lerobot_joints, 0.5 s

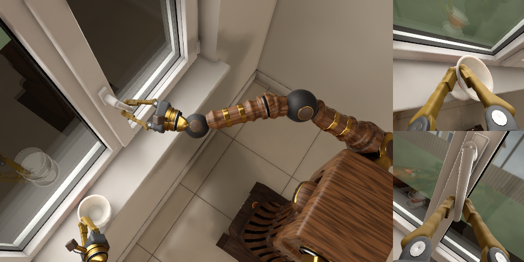R joints 123 -12 52 52 35 30 99, 722 130 352, 94 34 1, 33 -92 19, 13. L joints 98 63 78 63 134 32 -6, 682 472 119, 81 -32 -48, 0 -83 56, 5. Torso joints 438. Camera 318 347 1296, 20 -27 -94, -82 -57 -1
{"right_j1.pos": 123.0, "right_j2.pos": -12.2, "right_j3.pos": 52.1, "right_j4.pos": 52.0, "right_j5.pos": 35.0, "right_j6.pos": 30.1, "right_j7.pos": 98.5, "right_grip.pos": 13, "left_j1.pos": 97.5, "left_j2.pos": 62.7, "left_j3.pos": 77.5, "left_j4.pos": 63.0, "left_j5.pos": 134.2, "left_j6.pos": 31.9, "left_j7.pos": -5.5, "left_grip.pos": 5, "t1.pos": 438.2}

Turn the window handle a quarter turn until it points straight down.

{"right_j1.pos": 115.3, "right_j2.pos": -15.8, "right_j3.pos": 62.0, "right_j4.pos": 43.6, "right_j5.pos": 25.2, "right_j6.pos": 28.0, "right_j7.pos": 113.3, "right_grip.pos": 0, "left_j1.pos": 97.1, "left_j2.pos": 63.0, "left_j3.pos": 78.0, "left_j4.pos": 62.8, "left_j5.pos": 134.8, "left_j6.pos": 32.2, "left_j7.pos": -6.3, "left_grip.pos": 6, "t1.pos": 438.0}
